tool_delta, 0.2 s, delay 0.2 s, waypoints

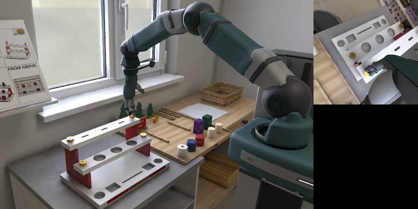R -71 410 1122, 27 80 54, -36 60 -71, 96, tips 15 -12 123, 24 104 125, 6 103 125. Base. Camera 1439, 1 35 94, 100 -3 0

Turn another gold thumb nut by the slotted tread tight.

R535516496500566589500t500500501i500502500m501506500 B501500500
